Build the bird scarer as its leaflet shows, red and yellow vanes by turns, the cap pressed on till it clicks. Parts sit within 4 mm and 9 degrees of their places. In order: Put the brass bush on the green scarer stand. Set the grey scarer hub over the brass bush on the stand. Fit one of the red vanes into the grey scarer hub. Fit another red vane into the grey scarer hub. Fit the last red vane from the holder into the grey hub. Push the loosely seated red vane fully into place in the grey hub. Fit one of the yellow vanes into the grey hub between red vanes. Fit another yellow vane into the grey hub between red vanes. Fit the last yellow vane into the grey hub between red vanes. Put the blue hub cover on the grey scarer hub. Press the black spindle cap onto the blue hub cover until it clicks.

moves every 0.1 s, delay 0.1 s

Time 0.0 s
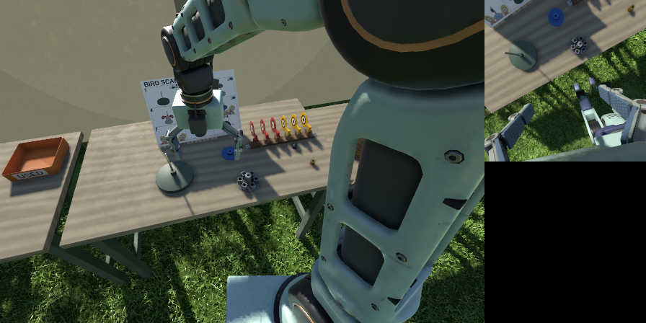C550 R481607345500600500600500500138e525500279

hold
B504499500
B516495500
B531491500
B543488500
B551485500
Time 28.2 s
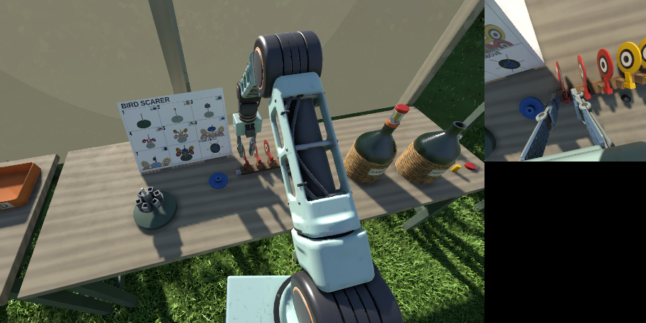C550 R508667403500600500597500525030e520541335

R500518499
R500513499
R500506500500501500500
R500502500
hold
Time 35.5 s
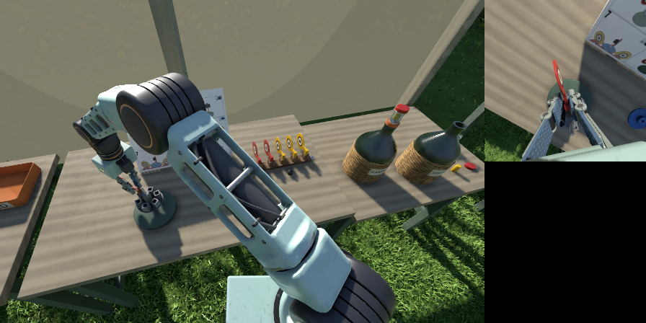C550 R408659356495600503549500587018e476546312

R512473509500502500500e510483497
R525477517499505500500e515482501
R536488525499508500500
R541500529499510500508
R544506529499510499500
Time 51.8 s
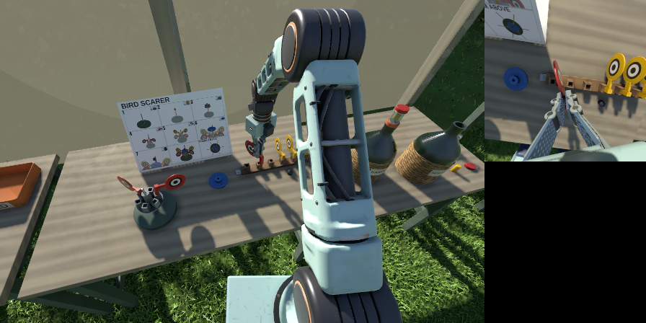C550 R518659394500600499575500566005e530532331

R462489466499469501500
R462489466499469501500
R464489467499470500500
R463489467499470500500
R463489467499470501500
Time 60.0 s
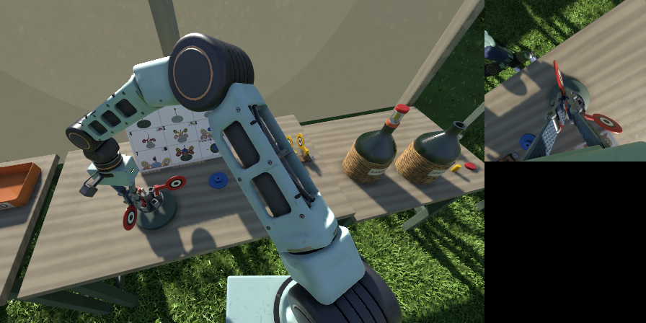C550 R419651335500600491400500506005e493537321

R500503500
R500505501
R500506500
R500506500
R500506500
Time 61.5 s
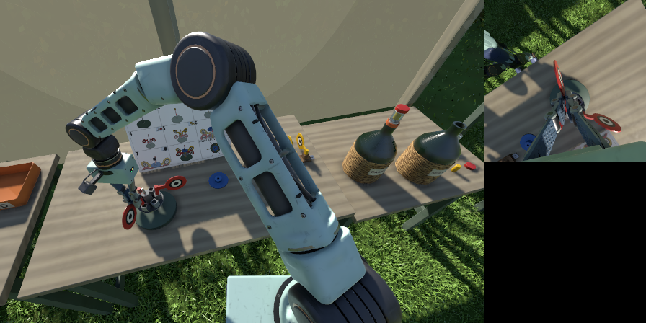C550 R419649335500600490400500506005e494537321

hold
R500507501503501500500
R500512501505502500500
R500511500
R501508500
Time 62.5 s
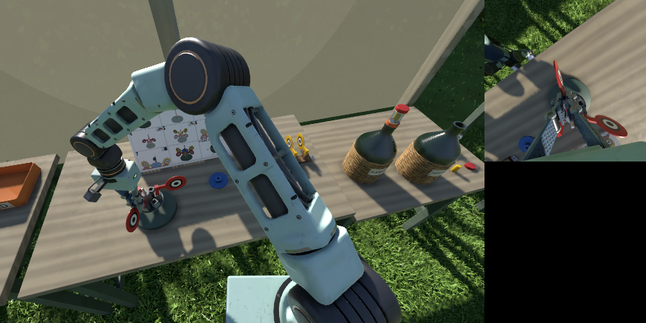C550 R419655335500600495400500507005e491538321

hold
R500501500
R500505500
R500510500
R500510500
R500508500500500500512
hold
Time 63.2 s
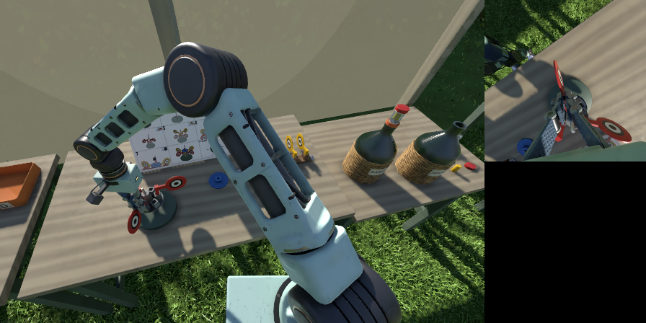C550 R419659335500600495400500507005e491540321

hold
hold
hold
hold
R500488501500502500500
R501476501500506500500
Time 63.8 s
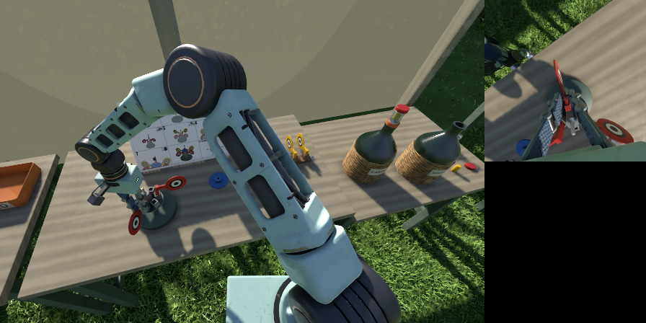C550 R419660335500600495400500507018e490540322

R502470502500516500500
R503472504500526499500
R504477505500530498500
R504482505499531498500
R504485505499531499500
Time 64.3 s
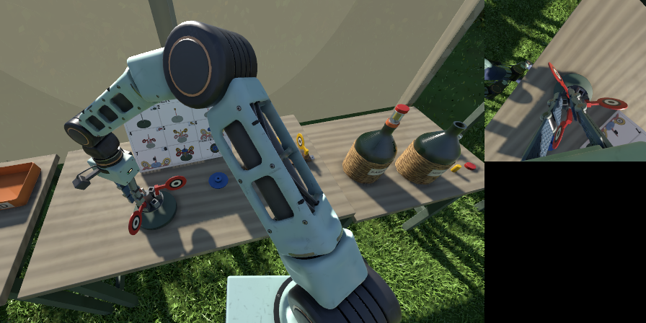C550 R421646337499600495409501541018e494532317

R504485506500531499500
R504487505500532498500
R504489505499532498500
R504491505499531499500
R504492506499531499500
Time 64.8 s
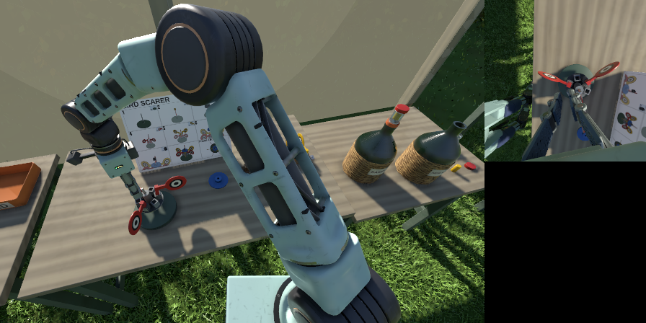C550 R423638340498600495449503586018e495526312

R504495505499531499500
R503497505500531498500
R504499505500532498500
R504500505499531499500
R504502506499531499500
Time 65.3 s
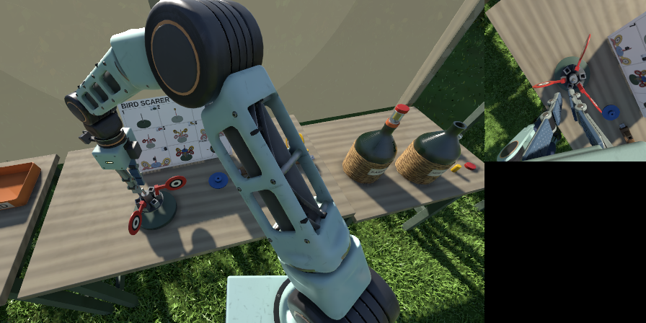C550 R425635343498600496506504600018e494523307

R504503505499532499500
R503505505499531499500
R504505505499531499500
R504506505499531499500
R504506506499532499500
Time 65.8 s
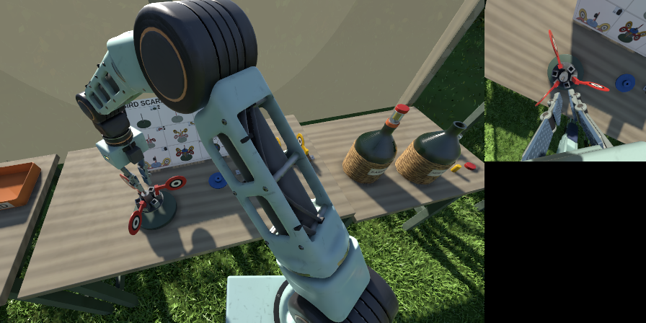C550 R427637346497600496562505579018e492523305

R504506506499532499500
R504506505499531499500
R504506505499531499500
R504506505499531499500
R504506505499531499500
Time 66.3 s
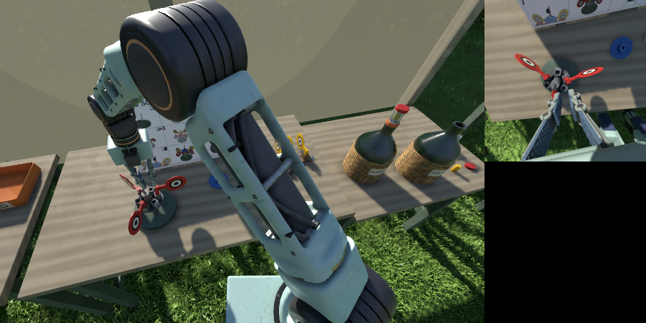C550 R429641349496600496596505529018e489524304

R504506505499531499508
R504506505499531500500
R504506505499532500500
R504506506498532499500
R504506505498531499500
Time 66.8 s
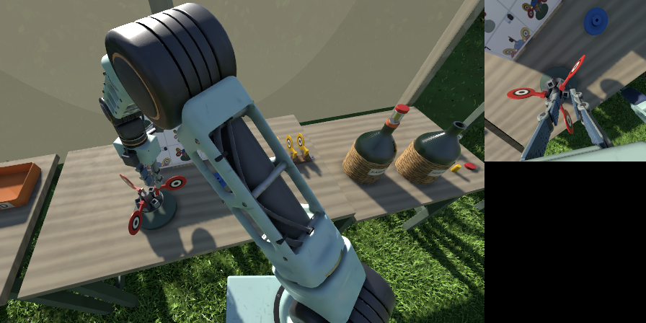C550 R431644352495600497595504470026e487525302

R504506505499531499500
R504505505499531499500
R503505505499529500500
R503505505499527500500
R503504503499520499500
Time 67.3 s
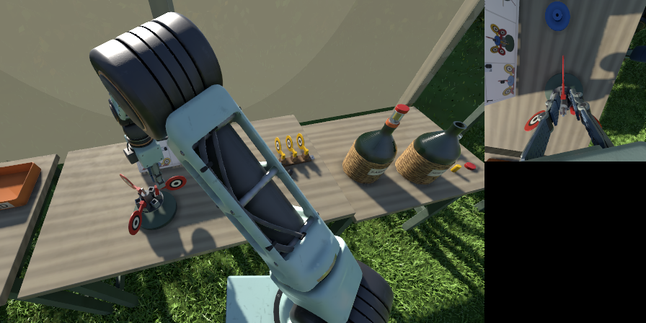C550 R434647355494600498562502422026e483527300

R501502502499512499500
R500501501500506500500
hold
hold
hold
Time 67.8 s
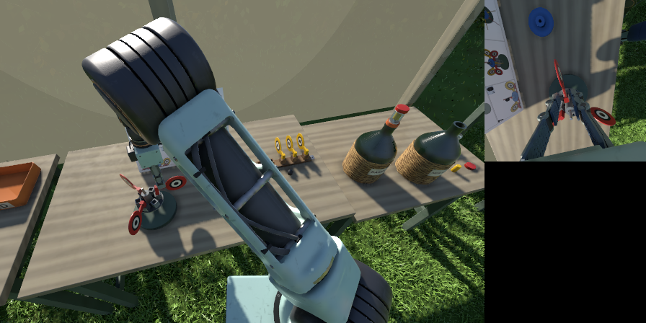C550 R434648355494600498543501410026e482527300

R499510500
R499519501500500499500
R499520502
R499515501500500499500
R500508500
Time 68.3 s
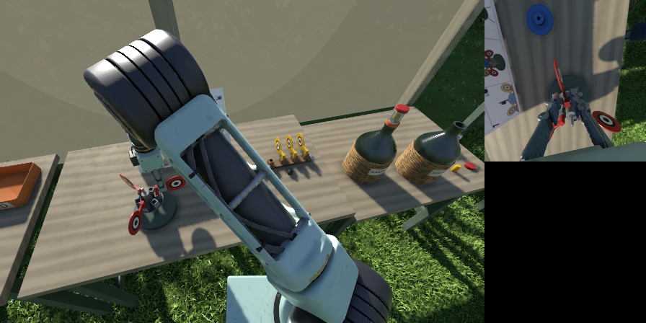C550 R434654356495600498544500410026e480531301

hold
R500500500
R500500500500500500474
hold
hold
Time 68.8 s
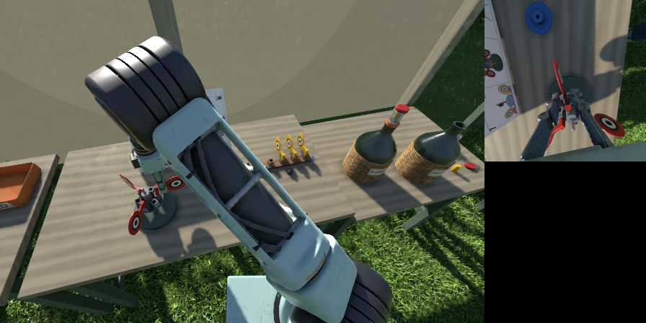C550 R434656356496600498544500410024e479532302

hold
hold
hold
hold
R499500499501500497500
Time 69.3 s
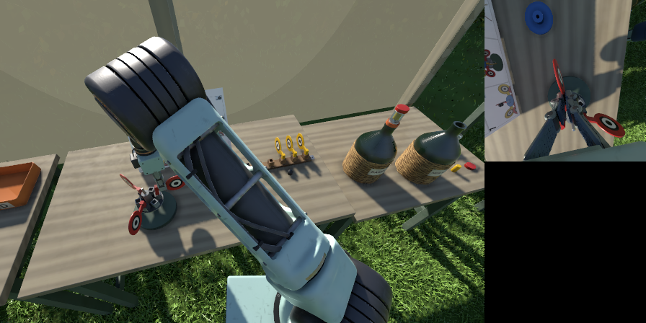C550 R434656356496600498544500410005e479532302

R498500499503500494500
R497500499504500493500
R497500498503500494500
R498504499502500497500
R500509500
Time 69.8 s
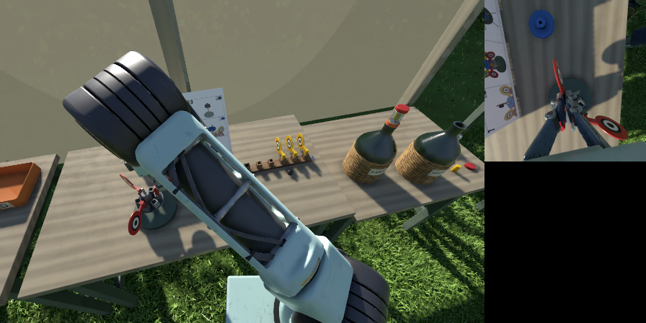C550 R433656355505600502543500410005e474535298

R500508500500500500500
R500506500500500500512
R501505500
hold
R500500500
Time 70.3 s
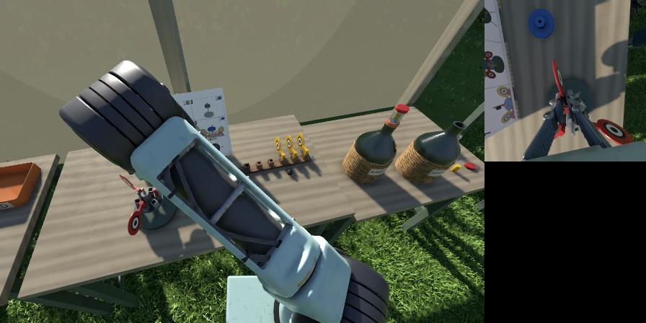C550 R433660355506600503544500410016e472537298

hold
hold
R500489500
R501477501
R505465503500498500500
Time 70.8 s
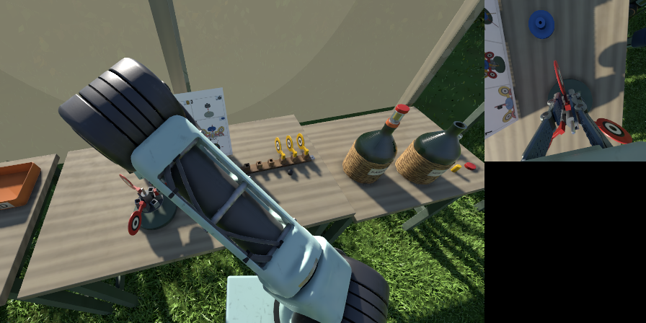C550 R433656355506600503544500410018e473536297

R512461506500496500500
R526472513499491500500
R540489520498486500508
R547500524498484500500
R548503524499484500500
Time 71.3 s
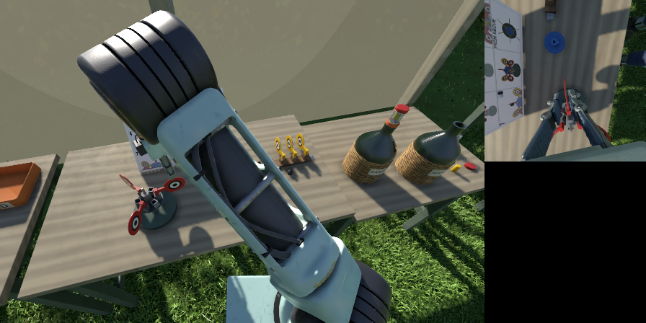C550 R446643362505600503558499418018e483526298

R547504523499484500500
R548504524499484500500
R547504525499484500500
R548503524499484500500
R547504523500484501500
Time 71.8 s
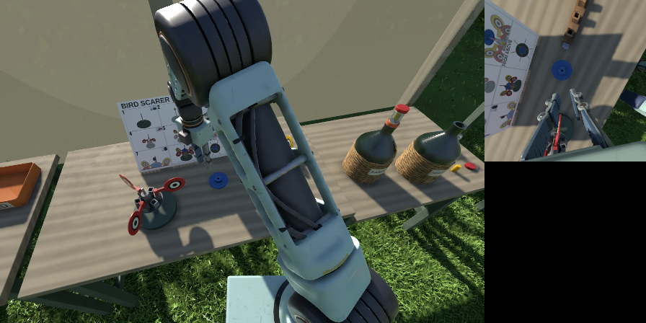C550 R473645375504600502580498440026e496523308

R548505524500484501500
R548505524499484500500
R547506524499484500500
R547507524500483500500
R547507524500484500500
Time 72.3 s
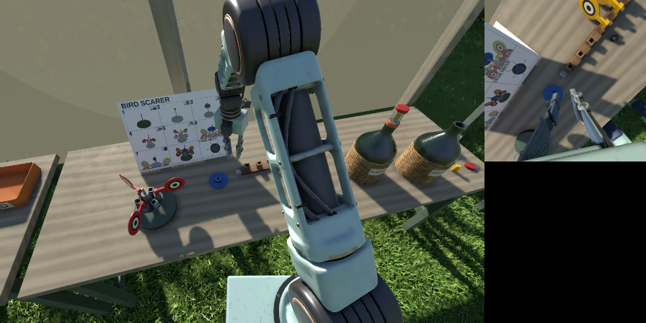C550 R499648388502600501594498467026e511524319

R547508523500484501500
R546509524500484501500
R546511523500484500500
R546513523500484500500
R546515523500485501500
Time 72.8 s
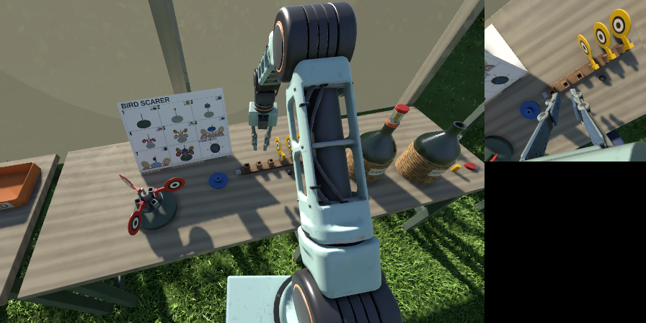C550 R525654401501600500600499497026e526530329

R545517523500485501500
R541520521500486500500
R534521518501488500500
R523519511501492500500
R511516505
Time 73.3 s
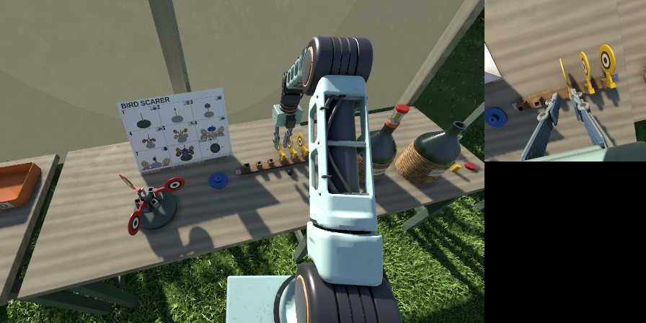C550 R547664411500600499597500522026e541543339

R502509502
R500503501
R500500500
hold
hold
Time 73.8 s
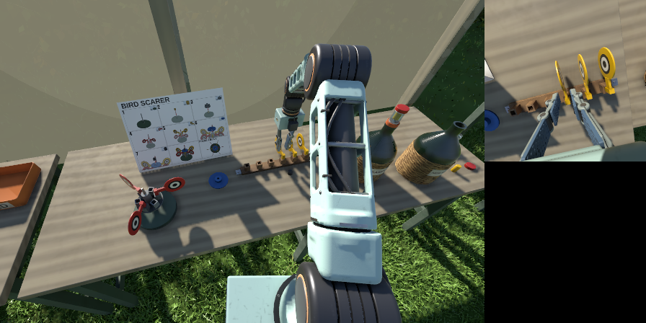C550 R548667412500600500597500524026e543547340

hold
R500509500
R500518500500499500500
R500519500
R500514500
R500507499
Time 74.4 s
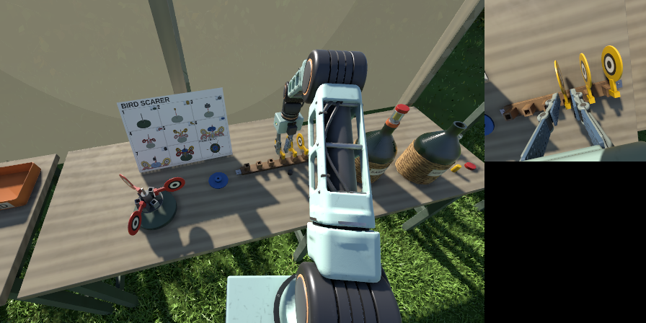C550 R548673412500600500597500525026e543550342

R500502500
hold
R500500500500500500474
hold
hold
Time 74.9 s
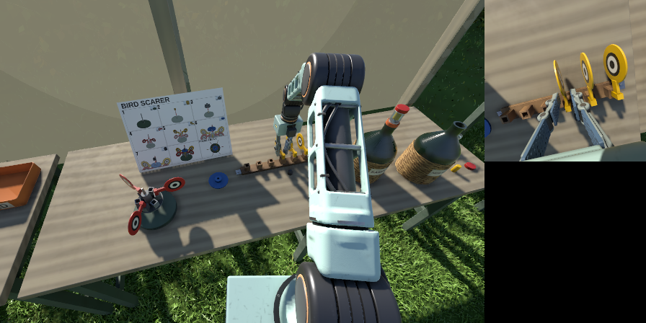C550 R548675412500600500597500525023e543551343

hold
hold
hold
R500498500
R500489500
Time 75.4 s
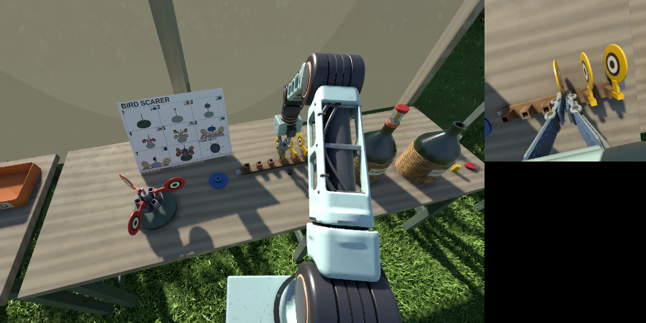C550 R548675412500600500597500525005e543551343

R500479500
R500475500
R500477500
R500486500
hold
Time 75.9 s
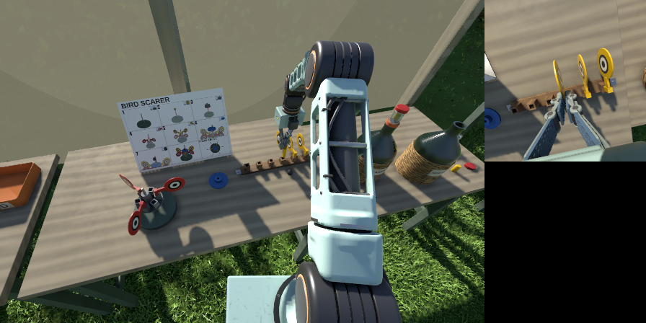C550 R548664412500600500597500524005e543545340

hold
hold
R491497497500501500500
R480495493
R467492490500502500500
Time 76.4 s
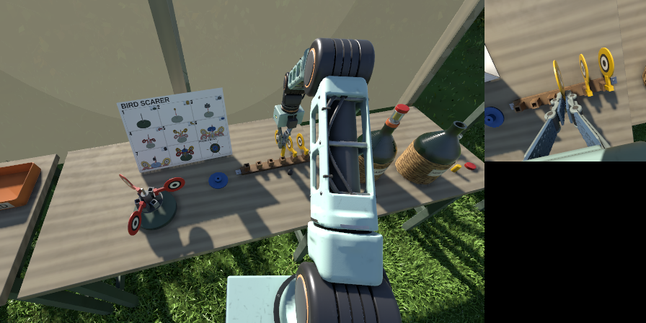C550 R545663411500600500597500524005e542544339

R459489488500503500500e474484491
R454488486500503500500
R452488485500503500500
R452488485500504500500
R451488485500504500500
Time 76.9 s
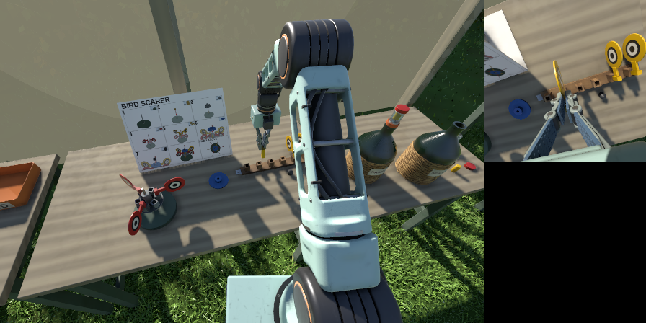C550 R522658404500600501598500518005e529536334

R451488484500503501500
R452488485500503501500
R452488485500504500500
R451489484500503500500
R452489484500503500500
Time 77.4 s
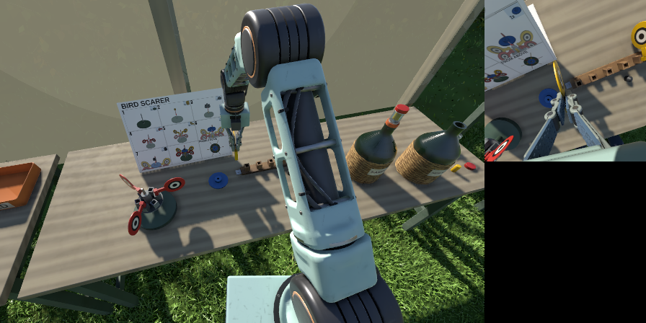C550 R495651396500600502599500511005e515530327

R452489484500504501500
R452489483500503501500
R451490482500503500500
R452491482501504500500
R453492482501504501500
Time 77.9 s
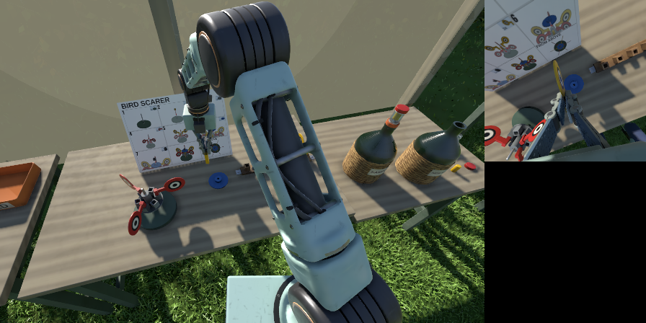C550 R468645387500600502600500505005e503528319

R452492481500503501500
R453494479500503500500
R454496478500503500500
R455498476501503501500
R455499474501504501500
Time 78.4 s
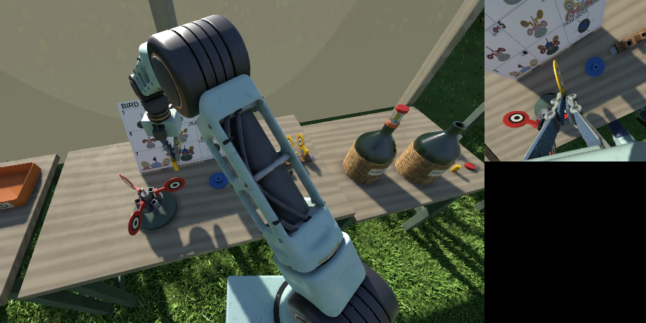C550 R442642376500600504600500498005e491530312

R457502473500504500500
R463511476500503500500
R471519482500502501500
R483521490
R494517496
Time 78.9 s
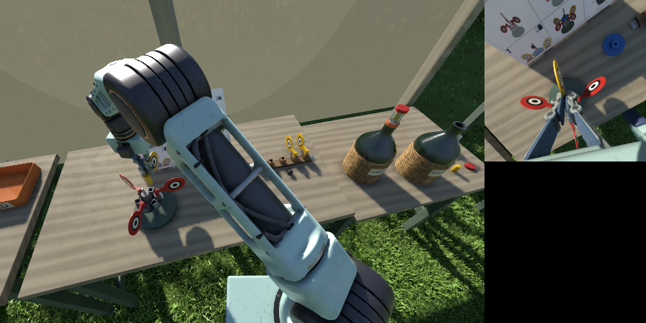C550 R422647363500600504600500493005e479535307

R499509500
hold
hold
hold
R499503500
R498507500
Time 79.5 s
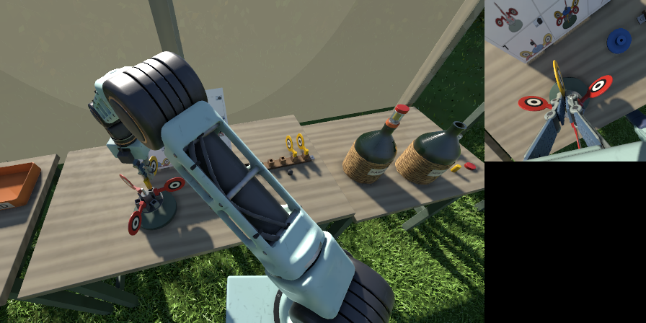C550 R422651363499600504600501493005e478538307

R498508500
R499506500501501500500
R500506500
R501507500
R500505500
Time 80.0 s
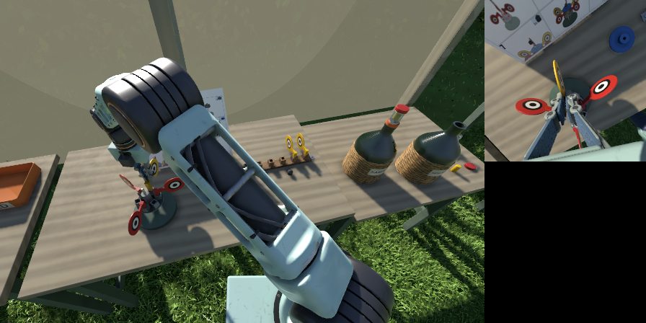C550 R421655363500600505600501492005e476540308

R500502500
hold
hold
R500505500
R500510500
R500511500
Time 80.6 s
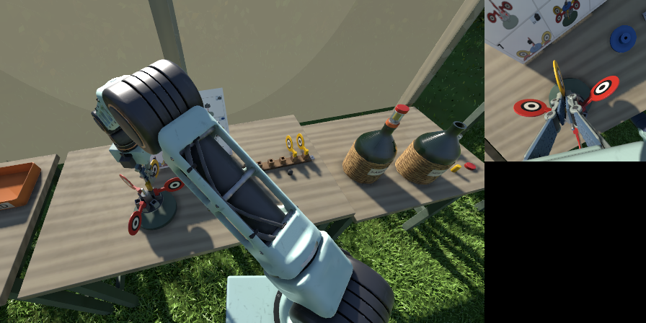C550 R421657363500600505600501492005e476541308

R500508500500500500512
hold
hold
hold
hold
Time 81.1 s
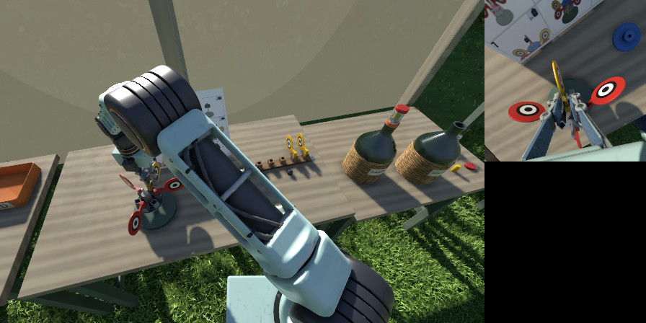C550 R421660363500600505600501492018e475543309

hold
R500490500
R501478500
R505466501
R511462504500499500500
R526474510499498499500
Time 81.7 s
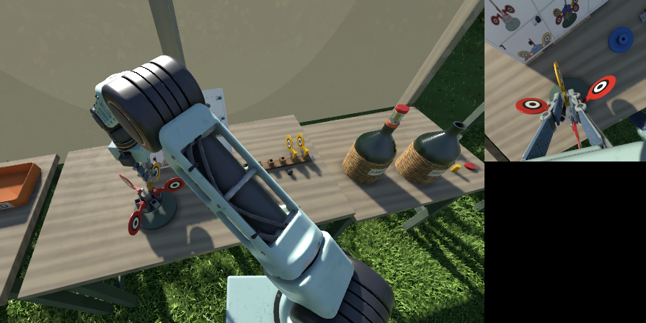C550 R422652363499600505600501492018e478538307

R541490516499497499508
R548502519499497500500
R549505519499497500500
R548507518499497499500
R549507519500497499500
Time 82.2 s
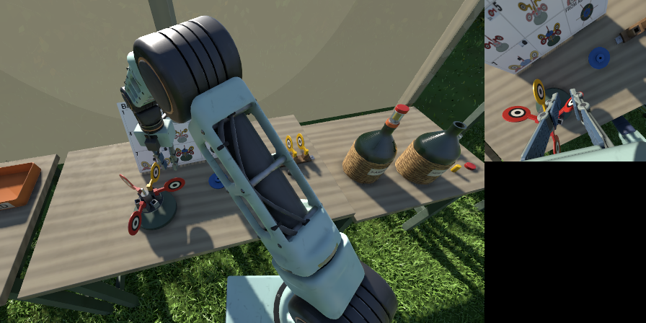C550 R443646371499600504600501497026e489529310

R549507518500497500500
R548506518500497500500
R547507518500497499500
R548507518499496499500
R548507519499496500500
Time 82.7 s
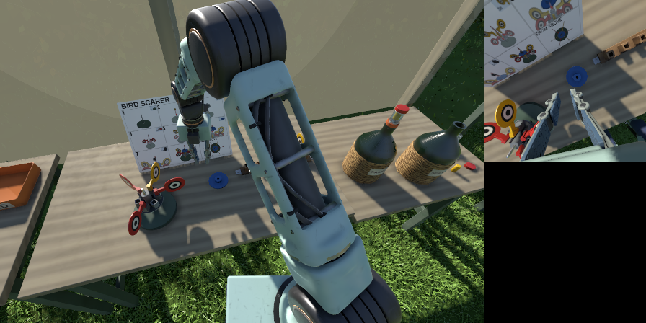C550 R469650381500600503600500503026e502526317

R548507519500497500500
R549507518500497499500
R548507518500497499500
R548507519500497500500
R548506519500497500500
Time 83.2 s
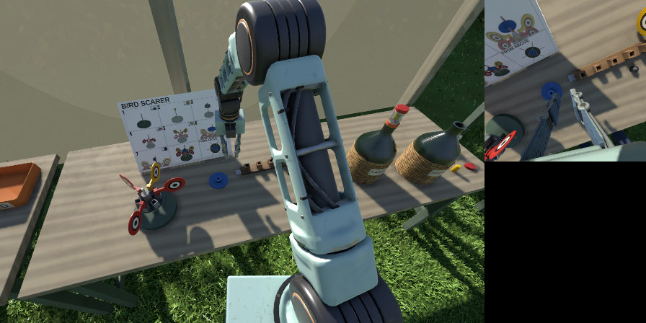C550 R496653391500600502600500510026e515528324

R548506518500497499500
R549507518500497499500
R548507519500497500500
R549507519500497500500
R549507519500497500500
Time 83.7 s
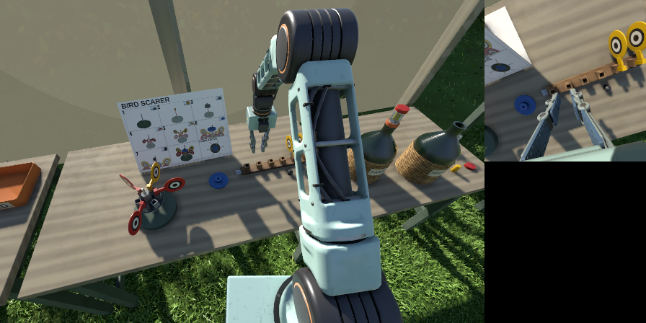C550 R523657401500600501599500515026e529533331

R548507518500497500500
R548507518500497499500
R548507518500497499500
R544509517500497500500
R538512515500498500500
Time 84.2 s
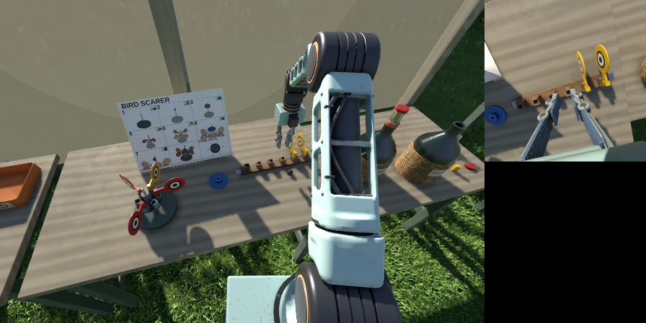C550 R550661411500600500598500521026e544542338

R525514510
R512514505
R503509501
R501503500
hold
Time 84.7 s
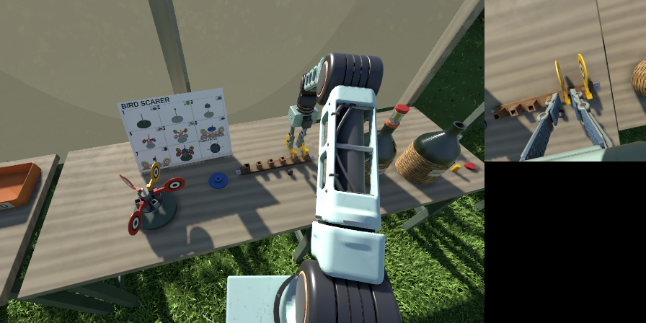C550 R561668415500600500597500523026e550551342

R500499501500499500500
hold
R500500500
hold
hold
R500509500
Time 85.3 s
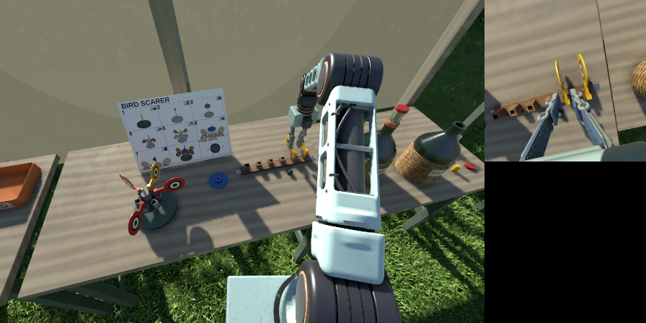C550 R561667416500600500597500524026e550551342

R500518500
R500520499
R500515499
R500508499
hold
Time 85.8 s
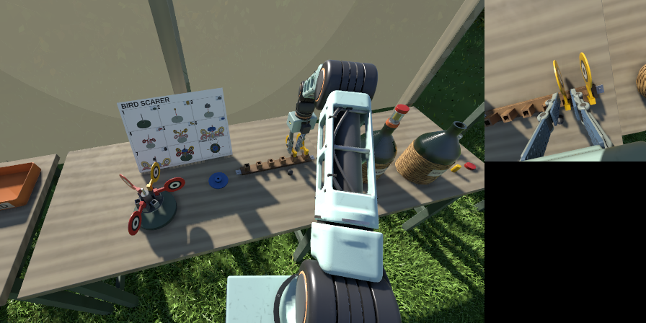C550 R561675415500600500597500524026e551555343

hold
R500499500500500500474
hold
hold
hold
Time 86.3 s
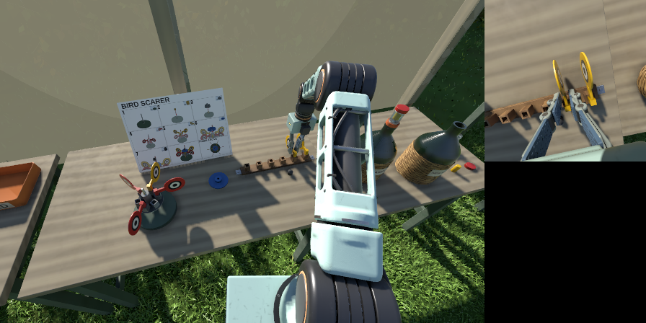C550 R561675415500600500597500524014e551556343

hold
hold
R500498500
R500490500
R500480500
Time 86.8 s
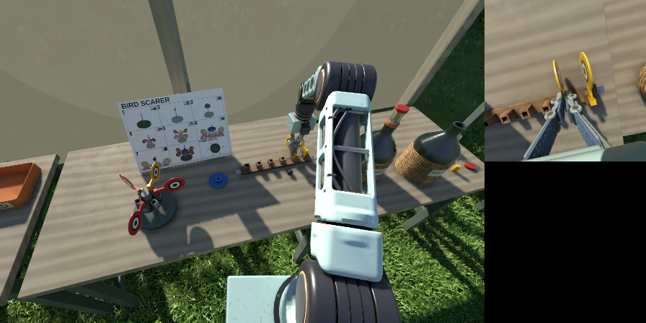C550 R561675415500600500597500524005e551556343

R500475500
R500476500
R500486500
R500495500
hold
